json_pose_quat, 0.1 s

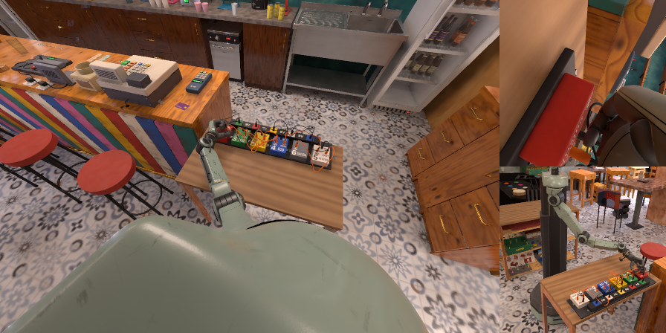R 591 596 66, 92 -21 -34, 21 98 -4, 14, tips 22 33 128, 23 80 130, 7 52 90, -14 48 80. Base. Head 38 57. Camera 86 43 772, 44 34 -84, 61 -79 0
{"arm": {"position": [0.591, 0.596, 0.066], "rotation": [0.569, 0.075, 0.815, -0.078], "gripper": 0.014, "thumb": [0.022, 0.033, 0.128], "index": [0.023, 0.080, 0.130], "middle": [0.007, 0.052, 0.090], "ring": [-0.014, 0.048, 0.080]}, "base": [0.000, 0.000, 0.000], "head": [0.655, 0.988]}

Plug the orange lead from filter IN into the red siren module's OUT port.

{"arm": {"position": [0.589, 0.597, 0.069], "rotation": [0.569, 0.076, 0.815, -0.077], "gripper": 0.018, "thumb": [0.022, 0.028, 0.128], "index": [0.022, 0.084, 0.130], "middle": [0.007, 0.053, 0.090], "ring": [-0.013, 0.048, 0.079]}, "base": [0.000, 0.000, -0.001], "head": [0.653, 0.988]}
